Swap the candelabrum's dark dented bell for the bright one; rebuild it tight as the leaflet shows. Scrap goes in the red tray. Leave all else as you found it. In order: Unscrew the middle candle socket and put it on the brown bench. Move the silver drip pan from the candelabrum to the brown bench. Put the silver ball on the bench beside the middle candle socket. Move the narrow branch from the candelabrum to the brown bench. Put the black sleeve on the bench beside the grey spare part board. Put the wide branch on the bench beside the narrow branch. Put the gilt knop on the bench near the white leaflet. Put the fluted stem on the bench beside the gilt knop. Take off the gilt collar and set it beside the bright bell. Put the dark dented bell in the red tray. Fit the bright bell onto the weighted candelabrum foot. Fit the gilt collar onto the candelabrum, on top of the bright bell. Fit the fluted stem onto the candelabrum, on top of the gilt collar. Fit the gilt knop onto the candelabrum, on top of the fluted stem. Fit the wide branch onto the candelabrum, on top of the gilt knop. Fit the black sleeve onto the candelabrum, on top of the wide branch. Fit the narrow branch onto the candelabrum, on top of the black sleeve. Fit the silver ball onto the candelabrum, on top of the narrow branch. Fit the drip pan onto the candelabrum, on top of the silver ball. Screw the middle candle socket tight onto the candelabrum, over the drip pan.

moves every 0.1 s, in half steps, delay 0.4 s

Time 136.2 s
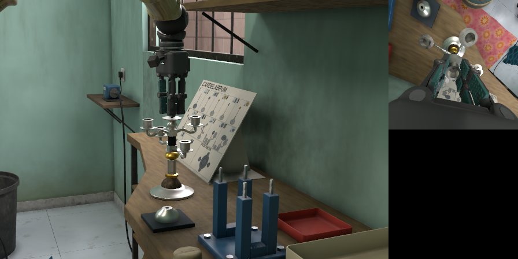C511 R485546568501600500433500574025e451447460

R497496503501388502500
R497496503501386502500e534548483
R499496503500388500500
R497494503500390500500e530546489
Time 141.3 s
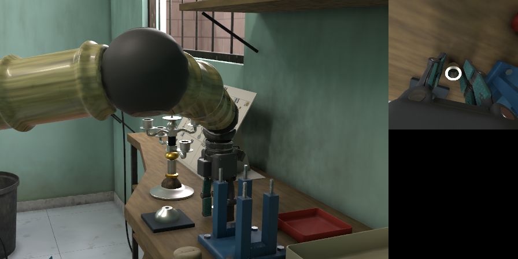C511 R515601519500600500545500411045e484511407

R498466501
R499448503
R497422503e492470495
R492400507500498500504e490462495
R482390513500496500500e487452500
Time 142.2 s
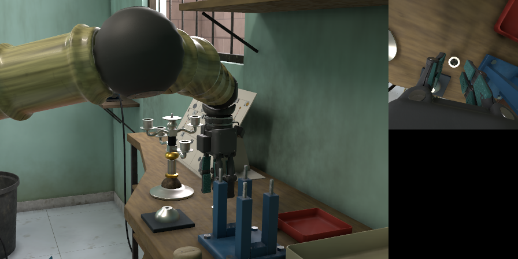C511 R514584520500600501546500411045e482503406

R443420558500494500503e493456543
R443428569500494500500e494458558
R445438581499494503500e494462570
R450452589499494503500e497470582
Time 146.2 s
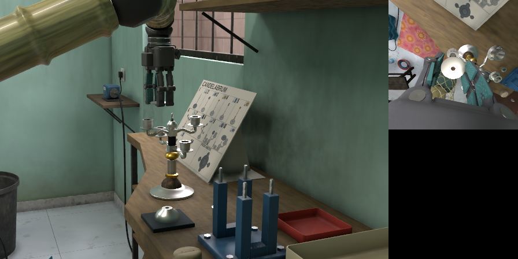C511 R474546593500600499557500417050e471483476

R515588552e493554554
R515594539e498560541
R511598530
R507602519
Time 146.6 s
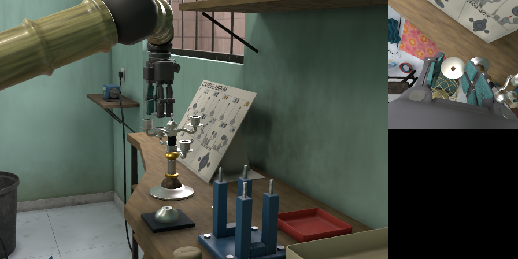C511 R475559611499600499557500418050e467494493

R507602512e503554520
R505594507e505552513
R503580503e505546509
R500560500e504534505
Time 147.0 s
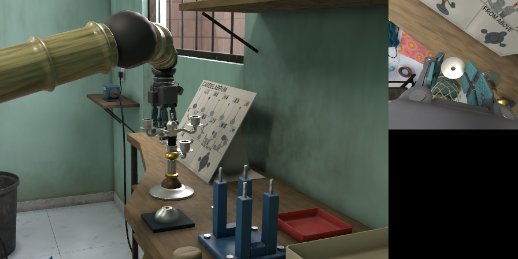C511 R477579619500600500556500417050e466506501

R499540498
R502518499
R500504500
hold
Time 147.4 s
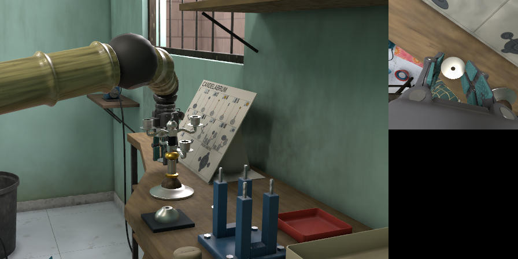C511 R478597621500600500556500417050e466514504

hold
R500500500500500500518
hold
hold
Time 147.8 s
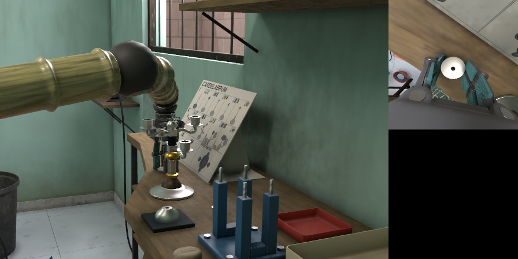C511 R478602621500600500556500417050e467517504

hold
R500496500
R500486500
R499468498
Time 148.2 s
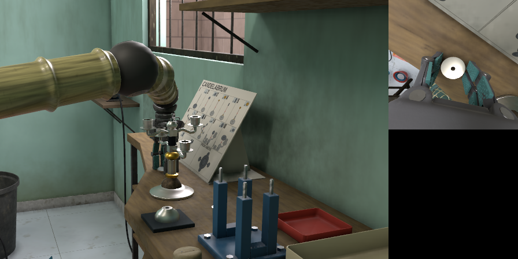C511 R478602621500600500556500417069e467517504

R499438498
R497410497500502500497e498454488
R491398493500506500500e498448484
R489396487500506500493e497444482
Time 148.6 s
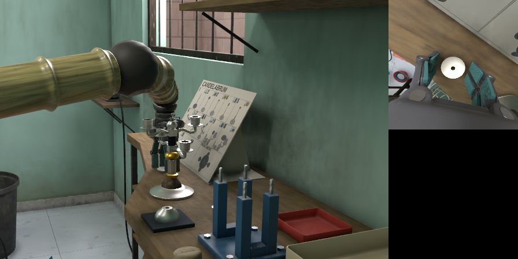C511 R478601621500600500556500417068e467516504

R485396482498506501500e496442478
R483396477498508501493e496440472
R482402464500508500500e500438461
R484408453500508500493e504440449
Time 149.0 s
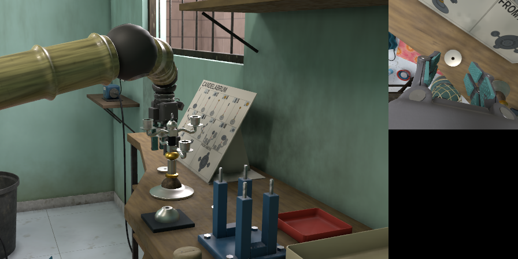C511 R477581620500600501554500416062e466503500

R491414437499508503500e508444437
R500426425499506503500e512450425
R510442413498508501500e517460415
R520454405498508501500e519468408
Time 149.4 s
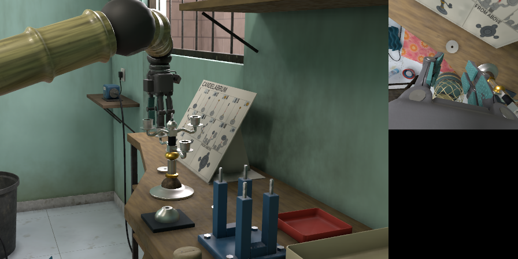C511 R474562615501600500550500414052e466493495

R529466401499506503500e519476403
R533476400499506503500e519484403
R537488400498506501500e518492406
R538500407498506501500e516500413
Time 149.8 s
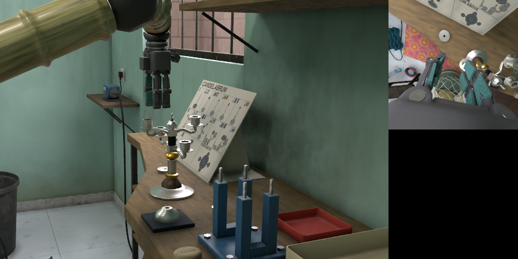C511 R473546599501600500546500411045e469482479

R528512432
R517518459
R507514485
hold
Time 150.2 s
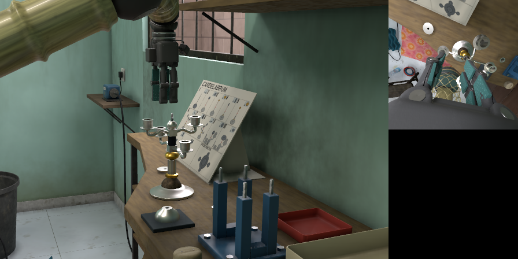C511 R481540578500600501541500409045e473478458

hold
R500500500
R500502500
R500512500
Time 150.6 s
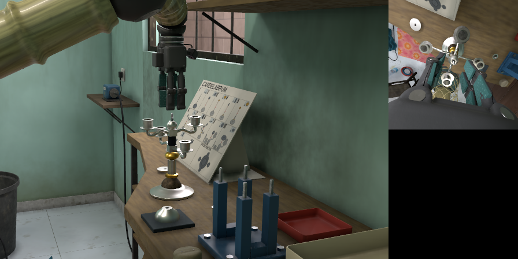C511 R485543568500600500540500408045e475479448

R500526500
R500544500
R500554500e513526500
R500548500e513526500
R500534500e508518499
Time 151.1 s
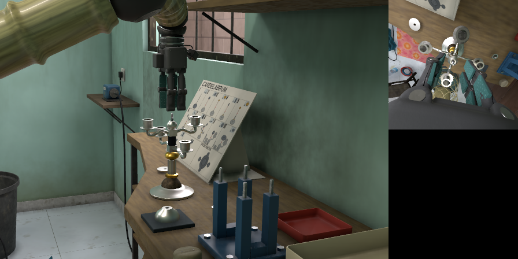C511 R485545568500600500540500408045e476480448

R498516501
R498504501
hold
R500500500500500500478
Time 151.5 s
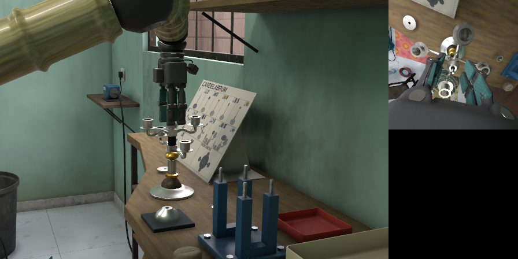C511 R486554568500600500540500408045e478484448

hold
hold
hold
R500488500
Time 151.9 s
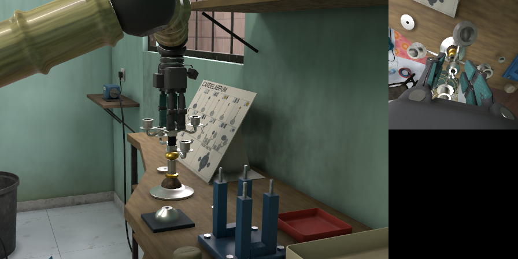C511 R485556568500600500540500408045e478485448

R500468500500500500494
R498446501
R498426501e487472499
R504434488e490478485
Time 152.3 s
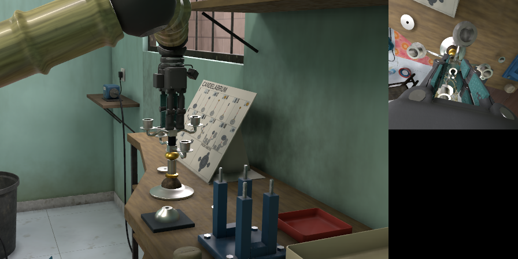C511 R485556568500600500540500408027e478485448

R513462461500498500500e498488460
R526496433500496500500e506504436
R535520410500494500500e511518415
R540538402498492501500e510526408
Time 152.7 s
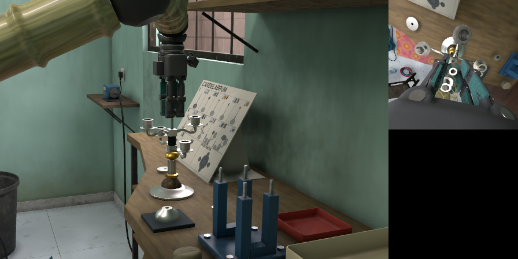C511 R485544568500600500540500408026e476479447

R543548405498490501500e510532413
R547558414498490501500e509538422
R553566425500490500500e509542434
R558572438500488500500e509542450
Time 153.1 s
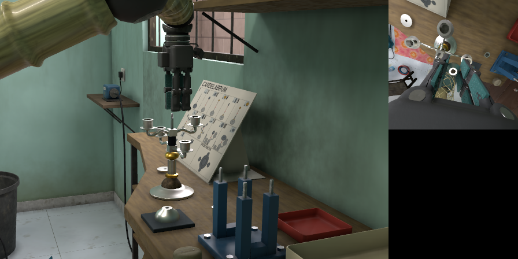C511 R490543555500600500542500409026e477480435

R563580453498488501500e511548468
R565588473500488500500e515552490
R565592491499490498500e518552508
R560594505499490498500e518548525
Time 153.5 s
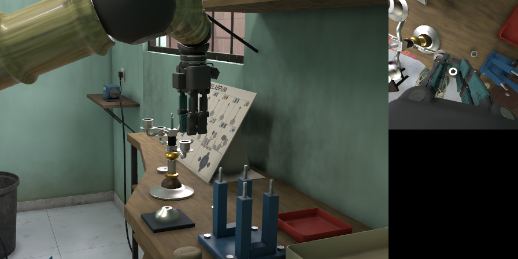C511 R501555537500600500549500413026e479488418

R556596517499490498500e519550538
R547594523501492497500e517554534
R533592520501494497500
R519576512
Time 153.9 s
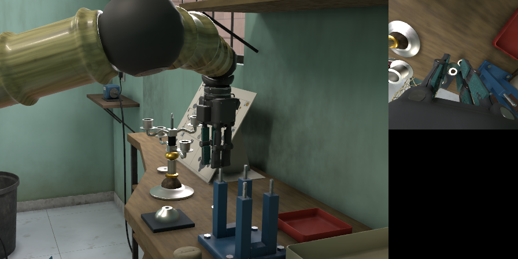C511 R515574530499600500556500417026e483499415

R507552506
R500526504
R498510501
hold
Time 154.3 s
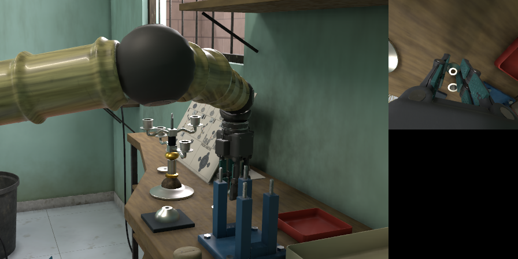C511 R526596534499600499562500421026e486512424

hold
R498500501500498500518
hold
hold
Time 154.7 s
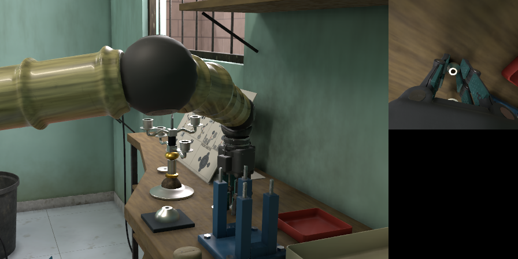C511 R526602534500600500562500421026e487513425

hold
hold
hold
R500494500
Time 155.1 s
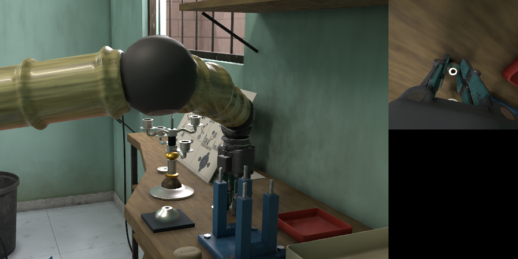C511 R526602534500600500562500422026e487513425

R500474500e499494498
R498448501500502500500e496486491
R492422497
R485406493500504500500
